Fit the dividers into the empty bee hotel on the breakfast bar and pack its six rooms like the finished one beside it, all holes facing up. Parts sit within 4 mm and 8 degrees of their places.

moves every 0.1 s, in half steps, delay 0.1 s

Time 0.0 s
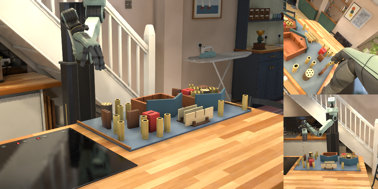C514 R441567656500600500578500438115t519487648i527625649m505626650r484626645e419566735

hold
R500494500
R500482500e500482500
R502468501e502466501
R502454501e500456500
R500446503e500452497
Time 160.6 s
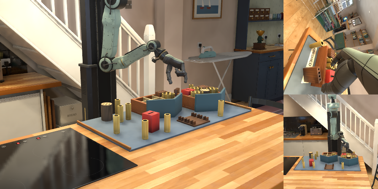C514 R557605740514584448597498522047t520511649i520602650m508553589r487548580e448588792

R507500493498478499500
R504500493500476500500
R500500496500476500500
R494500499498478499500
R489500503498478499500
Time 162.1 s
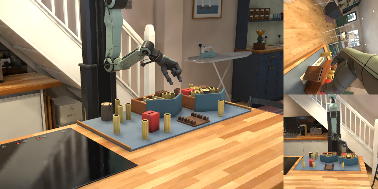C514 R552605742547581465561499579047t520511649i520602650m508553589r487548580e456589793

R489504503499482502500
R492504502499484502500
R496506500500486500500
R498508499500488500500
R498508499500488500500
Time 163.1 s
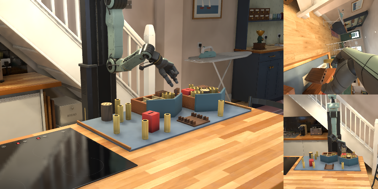C514 R550608742554581477540500592047t520511649i520602650m508553589r487548580e460589789

hold
hold
hold
R503506499t500504499i500496500
R507516497
R509524496t500506500i500494500m500500496r500500497
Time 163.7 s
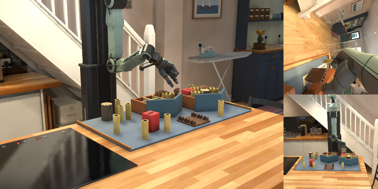C514 R551610742554581477539500592044t520513649i520600650m508553589r487548580e461589788

R510528495500498500500t500501500i500499500m500500501r500500501
R510528495m500500501r500500501
R509524496
R508520498
R506516499
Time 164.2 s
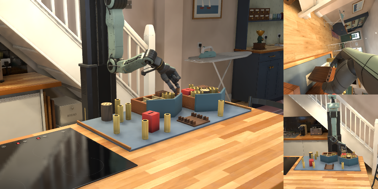C514 R554617741554581478538500592041t520515648i520597650m508553589r487548580e461589788

R504508498
hold
hold
Rt500502500i500498500
Rt500505500i500495500
hold
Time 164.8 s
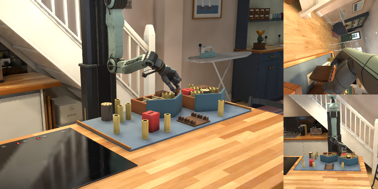C514 R554618741554581477539500592038t520517648i520595650m508553589r487548580e461589787

Rt500504500i500495500
Rt500499500i500499500
Rt500503500i500496500m500500499r500500498
Rt500505500m500500496r500500496
R500492500t500506500i500495500
R500480500m500500496r500500496
R500460500500504500500i501494500m500500496r500500497
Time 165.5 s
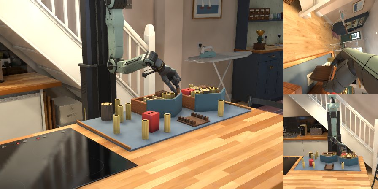C514 R554617741554581477538500592034t520519649i519593650m508553586r487548576e462589787

R498440499500510500500m500500496r500500497
R490424494500516500500t500505499m500500496r500501497
R480416487500522500500
R465422476500524500500
R452434463500526500500
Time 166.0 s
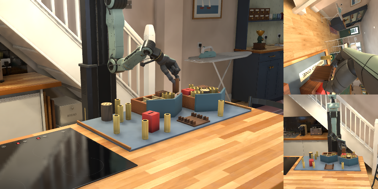C514 R551598738550581470551500586034t520519648i520592650m508553580r487549571e462589786

R439454453500528500500
R431474448500528500500
R429488447500526500500
R433498452499524502500
R445504459499518502500
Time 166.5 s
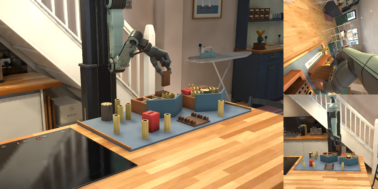C514 R533589725542581459571499571034t520519648i520592650m508553580r487550571e461589789

R460506470499512502500
R477510481499508502500
R489512491499506502500
R497510498
R498506499
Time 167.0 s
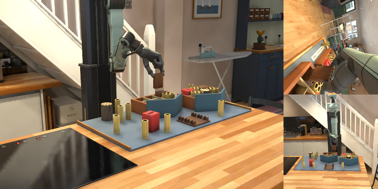C514 R525591719538581455577500564034t520519648i520592650m508553580r487550571e461589791

hold
hold
R500500500
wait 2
R500506500502502501500
R498512499503502499500
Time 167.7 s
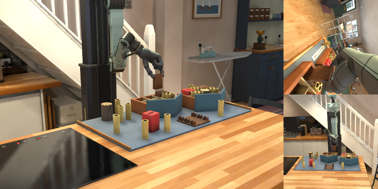C514 R524592719537581454577500563034t520519648i520592650m508553580r487550571e461589791

R500520500
R501524498t501506500i500495499r500501500
R502524497
R502522497
R501520498
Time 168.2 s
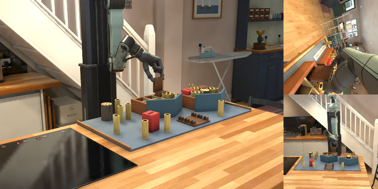C514 R525598718537581455578499563034t520519649i519592650m508553580r487550571e460589794

R500518500
R500516500
R500512500
R500508500
hold
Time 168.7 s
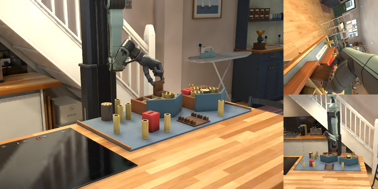C514 R525602718537581455578499563034t520519649i519592650m508553580r487550571e460588796

hold
hold
R500508500
R499518502
R499528502
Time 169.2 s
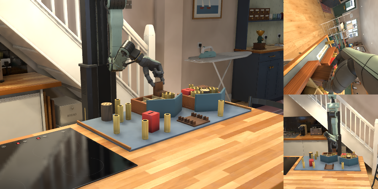C514 R525604718537581455578499563034t520519649i519592650m508553580r487550571e459588797

R499534502
R499538502
R499538502
R500530500
R500518500
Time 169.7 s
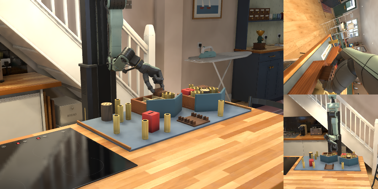C514 R525614718537581455578499563034t520519649i519592650m508553580r487550571e458588800

R500510500
hold
R500502500
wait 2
Rt500504500i501496500
Rt500501500i500499500
Rt500499500i500501500
hold
Rt500499500i500501500
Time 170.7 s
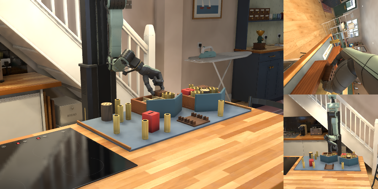C514 R525615718537581455578499563037t520518649i519594650m508553580r487550571e458588801

Rt500499500
R500498500t500498500i500501500
R500488500i500501500
R500476500m500500501
R505462496503504499500m500500505r500499504
R514454492506508501500t500502500i501498500m500500510r500498508
R532464482508512502500t500505500i501495500m500500508
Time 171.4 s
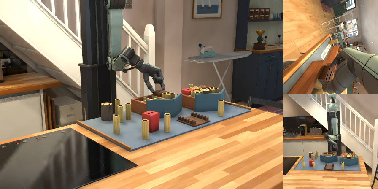C514 R525609718536582455579498561038t520516649i519595650m508552583r487550574e459588797

R550482472511516502500i500495500
R568492458513522501500t500505500i500495500
R583496450516526501500t500504500r500500501
R589498447518528502500t500501500
R592498446520530503500t500504499i500494499m500500499r500500499
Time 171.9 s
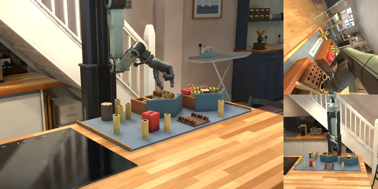C514 R542605708525588460590494544029t520523649i520589650m508552589r487548580e466589780

R592498446520532503500t500502500i500499500m499500500r499500500
R587498446520532503500t500503500i500497500m500500499r500500499
R586498447518532502500t500499500i500502500m500500501r500500501
R585498449518532502500t500499500
R586498447520532503500
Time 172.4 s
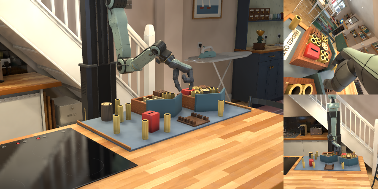C514 R569605692510596474599492510026t520525648i520587650m508552589r487548580e483584761

R586498445518532502500
R588500444518532502500
R588500444518530502500
R586498445518530502500
R582500447516528501500
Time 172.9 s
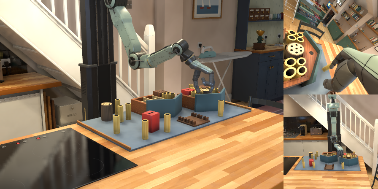C514 R590605679502599489598496483026t520525649i520588650m508552590r487548580e503571744

R569502456512522500500
R554504465507516500500
R532508478504510500500
R513514490503506499500
R502514497501504498500
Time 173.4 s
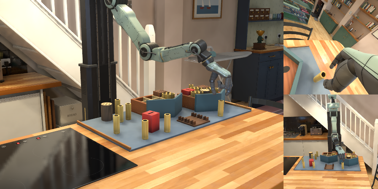C514 R605607670499600500594501467026t520525649i520588650m508552590r487548580e514560735

R499508497
R499504497
hold
hold
hold
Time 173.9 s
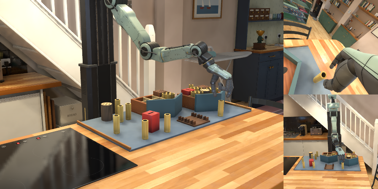C514 R606608670500600500594500465026t520525649i520588650m508552590r487548580e514560735

R501508503t500503500i500499500
R500516504t500505500i500497500
R501524506
R503528507i500497500
R503528507t500502500m500500499r500500499
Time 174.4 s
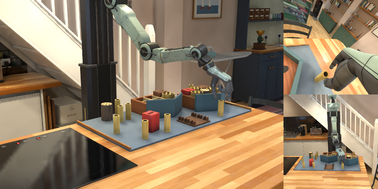C514 R606613671500600500594500465020t520529649i520585650m508552590r487548580e514560736

R501524506t500504499i500497499m500500496r500500496
R501520506t499500500i500499500m500501500r500500499
R501516506t500501500i500499500m500500501
R501508503t500502500i500498500m500500498r500500499
Rt500498500i500500501m500500501r500500501
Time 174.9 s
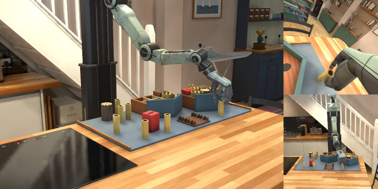C514 R606618672500600500594500465016t520532648i520582649m508553587r487548578e514561737

Rt500501500i500499500m500500501
Rt500500501i500501500m500500503r500500502
Rt500504500i500497500m500500501
Rt500504500i500497500
Rt500505500i500496500
Rt500504500i500496500
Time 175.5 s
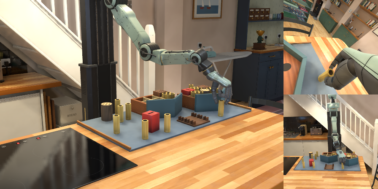C514 R606618672500600500594500465013t520534649i521581650m508552589r487548580e514561737

Rt500501500i500499500
Rt500503499i500496499m500500497r500500498
Rm500499496r500500496
R500494500t500506499i500494499
R500484500i501495499m500500496r500500496
R500464500500502500500m500500496r500500497
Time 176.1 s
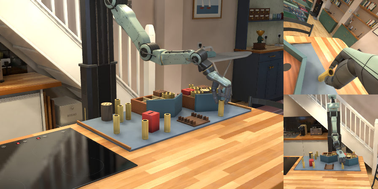C514 R606617672500600500594500465011t520535649i520579650m508552586r487548576e514561737

R497442501r500501497
R488422504500502500500m500501497r500501498
R473410509
R455416517502504501500
R434432523502504501500
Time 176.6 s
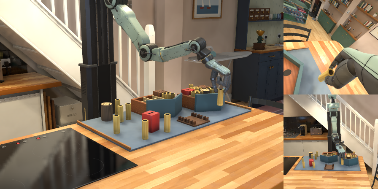C514 R602598674500600499593499464012t519536649i521579650m508553581r487549572e511564738

R419454528502504501500
R407474532502504501500
R401488535
R399498534501504503500
R399502534
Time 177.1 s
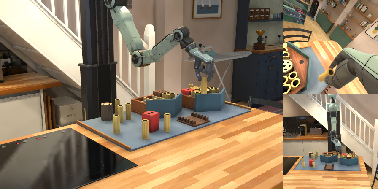C514 R576589683501600499591499459012t519536649i521579650m508553581r487549572e496575747

R398502536503504502500
R398502536503504502500
R401502535501504503500
R401502535501504503500
R398502536503504502500
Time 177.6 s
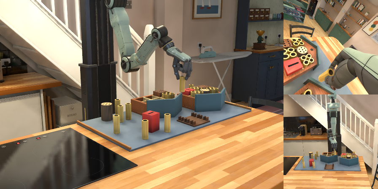C514 R551589692501600499590499456012t519536649i521579650m508553581r487549572e480584759

R399500534503504502500
R404500535
R413502531501502503500
R429504524
R452506517502502501500
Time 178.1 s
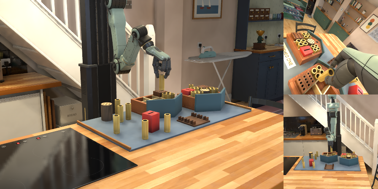C514 R525589701501600499588499453012t519536649i521579650m508553581r487549572e469588771

R473512509
R489512503
R496510500501500503500
hold
hold
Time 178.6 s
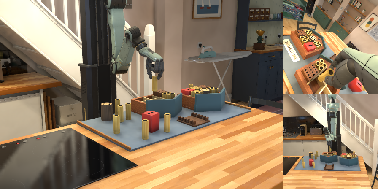C514 R520591703500600500588500453012t519536649i521579650m508553581r487549572e467588775

Rt501505498i500495499r500501499
hold
hold
R499510502
R496520502
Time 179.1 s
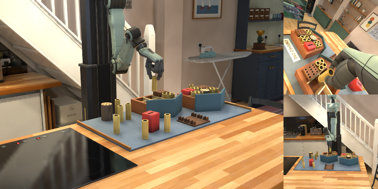C514 R520591703500600500588500453012t520536648i520580650m508553580r487550571e467588775

R496530502
R499536502
R500540500
R501542498
R504546500
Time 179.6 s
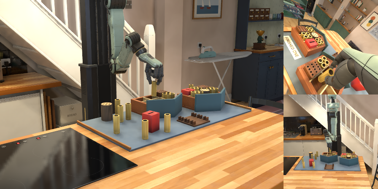C514 R519602703500600500588500453012t520536648i520580650m508553580r487550571e464589782

R507544500
R507542500
R506540499
R503532499
R500522500
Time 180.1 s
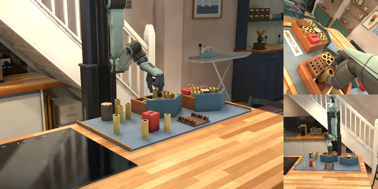C514 R521613703500600500588500453012t520536648i520580650m508553580r487550571e463589786

R499512502
R499506502
R500502500
hold
hold
